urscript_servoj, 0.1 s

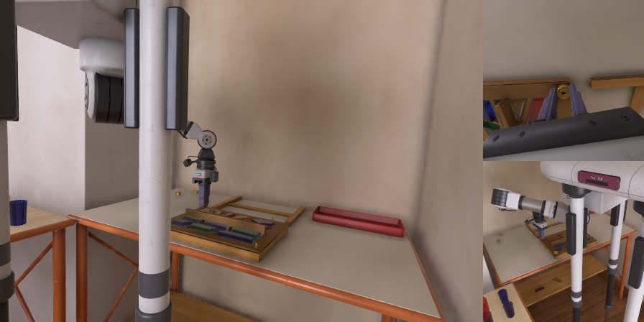R joints -44 106 114 121 87 61 -156, 643 -72 50, 0 0 -100, 99 -11 0, 23. Torso joints 637. Base. Camera -271 -353 297, 98 16 -10, 17 -98 6
servoj([-0.7649, 1.8536, 1.9908, 2.1044, 1.5261, 1.0727, -2.7241])
rq_move(201)
set_torso([0.637])
set_base([0.000, 0.000, 0.0000])

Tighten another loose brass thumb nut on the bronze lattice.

servoj([-0.7678, 1.8452, 1.9877, 2.1055, 1.5344, 1.0782, -2.2667])
rq_move(254)
set_base([0.000, 0.000, 0.0002])
